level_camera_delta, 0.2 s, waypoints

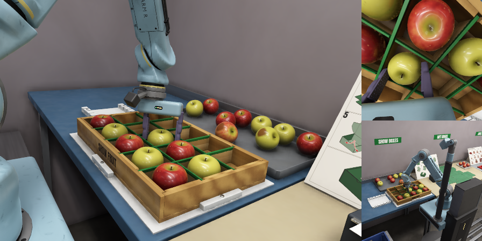R -63 244 634, -3 98 -21, -99 0 16, 69. Base. Camera 299, 2 30 95, 100 -8 0

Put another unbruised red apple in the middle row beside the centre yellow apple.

R499500499501500500500 B500500500
